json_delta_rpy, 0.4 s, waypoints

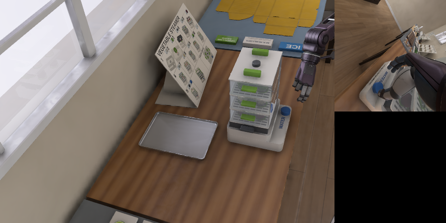R 461 -124 141, 25 0 -97, 0 100 0, 51, tips 13 7 104, 20 71 105, 5 71 106, -8 34 52, -18 33 47. Base. Camera 546 963 1057, 28 -68 -67, -96 -27 -13

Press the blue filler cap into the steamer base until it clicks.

{"arm": {"position": {"x": -25.9, "y": -3.7, "z": 32.6}, "rotation": {"roll": 0.0, "pitch": 0.4, "yaw": 0.1}, "thumb": {"thumb_x": 0.1, "thumb_y": 0.0, "thumb_z": 0.2}, "index": {"index_x": 0.1, "index_y": 0.0, "index_z": 0.2}, "middle": {"middle_x": 0.0, "middle_y": 0.0, "middle_z": 0.3}, "ring": {"ring_x": 0.0, "ring_y": 0.0, "ring_z": 2.8}, "little": {"little_x": 0.0, "little_y": 0.0, "little_z": 1.2}}, "base": {"forward": 0.1, "left": 0.2, "turn_left": 0.0}}
